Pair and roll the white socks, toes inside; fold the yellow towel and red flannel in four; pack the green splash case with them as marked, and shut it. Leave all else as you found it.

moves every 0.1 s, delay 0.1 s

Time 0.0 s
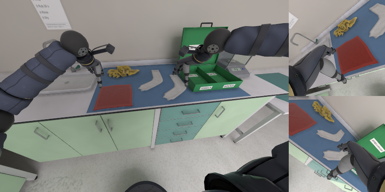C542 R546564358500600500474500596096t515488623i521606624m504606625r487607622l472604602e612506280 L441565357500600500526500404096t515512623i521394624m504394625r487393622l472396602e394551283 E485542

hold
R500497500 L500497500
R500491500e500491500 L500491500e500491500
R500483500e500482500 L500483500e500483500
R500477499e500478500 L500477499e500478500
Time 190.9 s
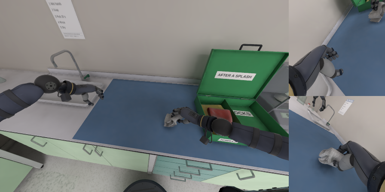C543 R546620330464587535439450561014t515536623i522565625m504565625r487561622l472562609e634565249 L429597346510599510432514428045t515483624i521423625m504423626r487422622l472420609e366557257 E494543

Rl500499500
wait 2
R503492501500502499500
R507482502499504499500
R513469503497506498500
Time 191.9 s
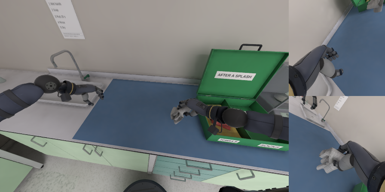C543 R554603332473590534443457570014t514536623i522564625m504565625r487561622l472561609e635540249 L429597345510599510432514428045t515483624i521423625m504423626r487422622l472420609e366557257 E494543

R550482508496511498500
R556490510497511499500
R558493511497511499500
R559494511497511499500
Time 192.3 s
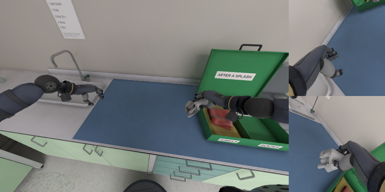C543 R575594336481593533455462581014t513536623i522564625m504565625r487561622l472561609e631520241 L429597346510599510432514428045t515483624i521423625m504423626r487422622l472420609e366557257 E494543

R558494511497512498500
R558494510497512498500
R559494510497512498500
R559496509498512499500
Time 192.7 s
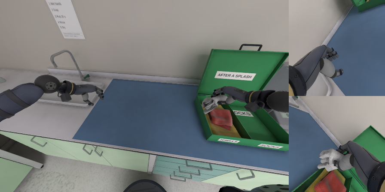C543 R601591340488594531469467589013t513536623i522564625m505565625r487561622l472561609e627511239 L429597346510599510432514428045t515483624i521423625m504423626r487422622l472420609e366557257 E494543

R559499508498512499500
R560501506499513499500
R560502505499513499500
R559503505499513500500r500498500
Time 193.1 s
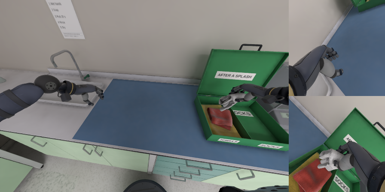C543 R628590344495595530486470594013t513536623i522563625m505565625r487561622l472561609e625508242 L429597345510599510432514428045t515483624i521423625m504423626r487422622l472420609e366557257 E494543

R559503505499513500500
R558504505499513499500
R554507505499513499500
R546514506499511500500
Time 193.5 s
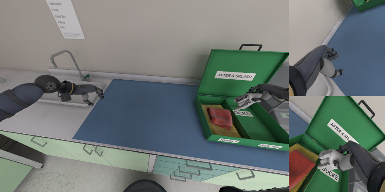C543 R654592346501596528504472596013t512536623i522563625m505565625r487560622l472561609e625511249 L429597346510599510432514428045t515483624i521423625m504423626r487422622l472420609e366557257 E494543

R536521508500508500500
R527528508500505499500
R520532506500504499500
R513532502501503499500
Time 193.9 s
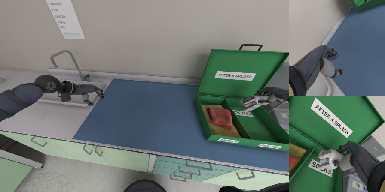C543 R671601349504596527516473595013t512536623i522563625m505565625r487560622l472561609e628521257 L429597345510599510432514428045t515483624i521423625m504423626r487422622l472420609e366557257 E494543

R507531497502502499500
R501528491503501499500
R498525486504501499500
R496522481504500500500
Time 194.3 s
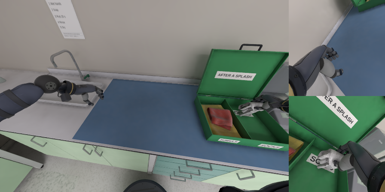C543 R675614348506596529519471594013t512536623i522563625m505565625r487560622l472561609e633534255 L429597345510599510432514428045t515483624i521423625m504423626r487422622l472420609e366557257 E494543

R496520479504500500500
R496518478504500499500e503507483
R495517478504500499500
R497515478504500499500
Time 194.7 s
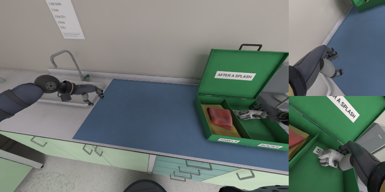C543 R673624339506593535519464592013t512536623i522563625m505565625r487560622l472561609e635540246 L429597346510599510432514428045t515483624i521423625m504423626r487422622l472420609e366557257 E494543

R498514480504500499500
R499513482504500499500
R498511486503500499500
R499509490502500499500
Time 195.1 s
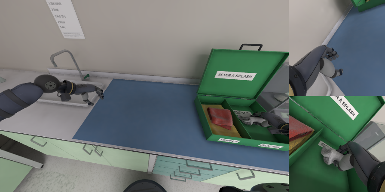C543 R672629331508591541518458589013t512536623i522563625m505565625r487560622l472561609e636541242 L429597346510599510432514428045t515483624i521423625m504423626r487422622l472420609e366557257 E494543

R499506494
Rm500494498
hold
hold
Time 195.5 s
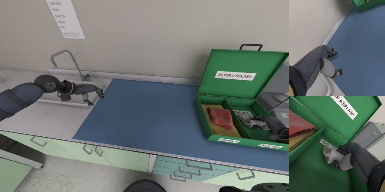C543 R672631328509590543517456588013t512536623i522563625m505565625r487560622l472561609e636541242 L429597346510599510432514428045t515483624i521423625m504423626r487422622l472420609e366557257 E494543

R500502499
hold
R500501498
R499501497t504514495i499490497m500495499
R499500497t504511497i499492498
R499500497t504509497i499493498m500496499
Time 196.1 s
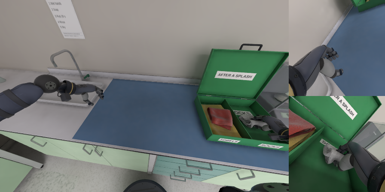C543 R672631327509590543517456588013t512536623i522563625m504565625r487560622l472561609e636541242 L429597346510599510432514428045t515483624i521423625m504423626r487422622l472420609e366557257 E494543

R500500497t503505498i499495498m500497499r500500499l500502500
R500499497t503498501i499500500m499500500r500505499l500506500
R500499497t502490501i500506500m500505500r500509499l500508500
R500498497t502492501i500504500m500504500l500507500
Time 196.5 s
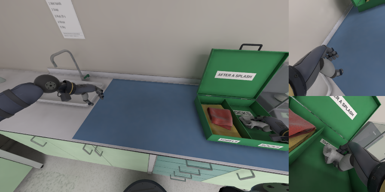C543 R671631326509590543517456588017t513533623i521565625m504565625r487561622l472563609e636539241 L429597346510599510432514428045t515483624i521423625m504423626r487422622l472420609e366557257 E494543

R499498497t501487500i500509500m500509500r500510500l500510500
R499498497t501493500i500504500m500505500r500504500l500505500
Rt500492500i500508500m500508500r500508500l501509500
R500498498t500498500i500502500m500503500r500504500l501504500
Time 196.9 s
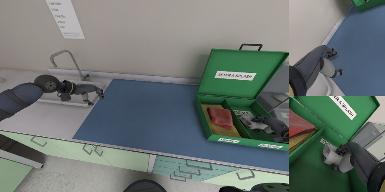C543 R671630325509590543517457588038t515520624i521573626m504573625r487572621l472574610e636538241 L429597346510599510432514428045t515483624i521423625m504423626r487422622l472420609e366557257 E494543

R500498497t500494500i500507500m500507500r500508500l500508500
R500498497t500497500i500503500m500503500r500504500l500503500
R499498497t500492500i500508500m500507500r500508500l500506500
R499498497t500497500i500503500m500502500r500503500l500503499
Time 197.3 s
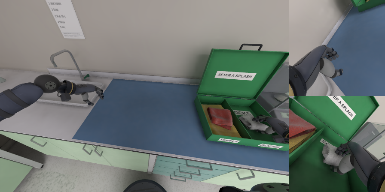C543 R671629324509590543518457588050t515515624i521579626m504580625r487580621l472582610e635537240 L429597346510599510432514428045t515483624i521423625m504423626r487422622l472420609e366557257 E494543

R499496496501500500500t500493500i500507500m500507500r500507500l500506500
R499494496t500497500i500503500m500503500r500503500
R499488494t500494500i500505500m500506500r500505500l501503500
R498482491502500500500t500498500i500501500m500502500r500502500l500501500
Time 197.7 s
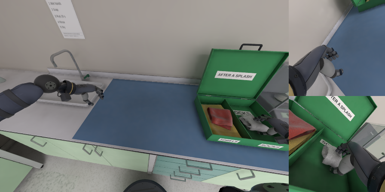C543 R671628322509590543517456588063t515508624i521586626m504586625r487586621l472589609e635535239 L429597346510599510432514428045t515483624i521423625m504423626r487422622l472420609e366557257 E494543

R493479486505499499500i500501500
R486478483508498498500t500504500i500497500m500496500r500496500l500498500
R479479481513497498500i500499500m500499500l500498500
R473483480516496498500t501510500i500496500m500498500r500495500l500497500
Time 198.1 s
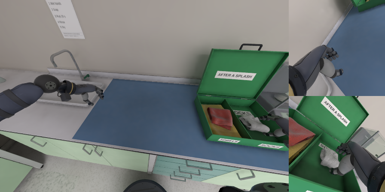C543 R667619317509586550516449585065t515507624i521587626m504587625r487587621l473588610e633527234 L429597346510599510432514428045t515483624i521423625m504423626r487422622l472420609e366557257 E494543

R468489482517497498500t500504500i500496500m500495500r500496500l499501499
R467495485517499498500t500503500r500496500l499503498
R474498490514500498500i500496500m500495500l499504498
R482500494509499499500t500505500i500498500m500500499l499500498
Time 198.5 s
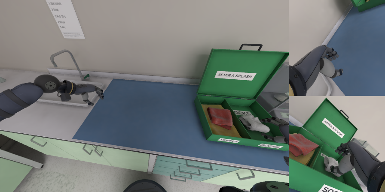C543 R654613310511571570511430570054t515513625i521582626m504582625r487582621l473582611e633526230 L429597346510599510432514428045t515483624i521423625m504423626r487422622l472420609e366557257 E494543

R491501498505499500500t500501500i500498500m500499500l499505498
Rt500505500i500497500m500498500l499499498
R500500500500500500500t500498500i500499500m500499501l499500499
Rl500497500
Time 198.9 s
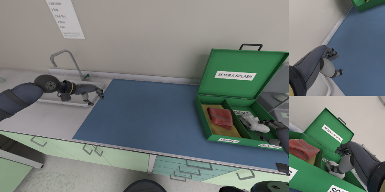C543 R650612308511564576510423563049t515516625i521580626m504580625r487580621l472584609e633528230 L429597346510599510432514428045t515483624i521423625m504423626r487422622l472420609e366557257 E494543

R500498500t500498500m500499500r500499500
R499491503498500500500m500499500
R499480506496500501500t500501500i500499500r500498500l500498500
R500463511494500501500t500505499i500497499m500499499
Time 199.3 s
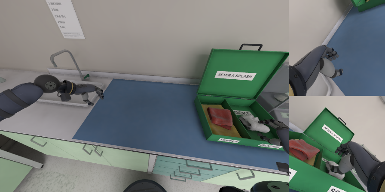C543 R650611309511565575510424564049t515515625i521579626m504579625r487580621l472581609e633527229 L429597346510599510432514428045t515483624i521423625m504423626r487422622l472420609e366557257 E494543

R499449515492500501500t500502500i500497500m500498500r500498500l500498500
R499442520491500501500t500505500i500497500m500498500
R500441525492500501500t499500500i500499500m500498500r500498500l500498500
R501443530494499501500t500504500i500498500l500499500
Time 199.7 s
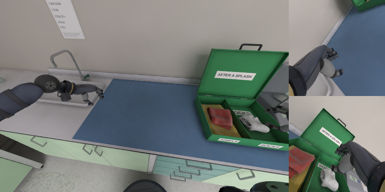C543 R650588317510574566511433574042t515519624i521576625m504577625r487578621l472579609e622506222 L429597346510599510432514428045t515483624i521423625m504423626r487422622l472420609e366557257 E494543

R502446533495500501500t500499500i500499500r500498500l500499500
R502446534495500501500m500499500l500499500
R501446535495500501500t500499500m500501500
R501448536495500501500m500498500l500499500e485479522
